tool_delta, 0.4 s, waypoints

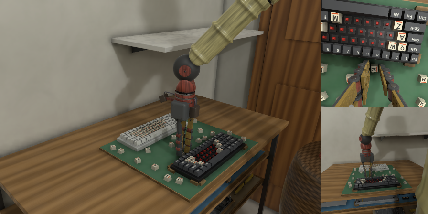R 84 474 814, 0 100 -1, -54 0 -84, 22. Camera 512, 1 37 93, 100 -2 0

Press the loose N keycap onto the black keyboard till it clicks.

R500500500500499500488
